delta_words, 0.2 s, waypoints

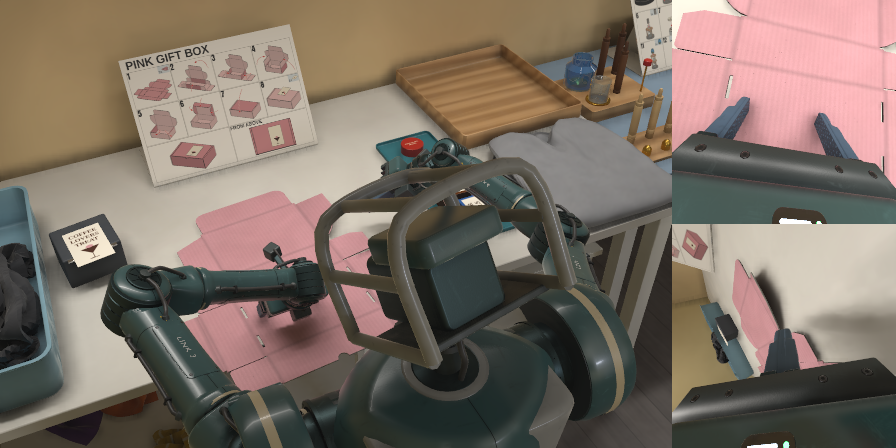R 31 980 1259, -77 64 9, 64 77 1, 0. L -142 1025 1020, -25 78 57, 91 0 41, 90. Base. Camera 1823, -3 63 77, 100 4 0

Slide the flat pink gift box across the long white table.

R right 24 down 20 near 69 tipaway 0 open 1 L right 3 down 11 near 6 tipnear 2 cw 1 tipright 1 open 1 B499500500
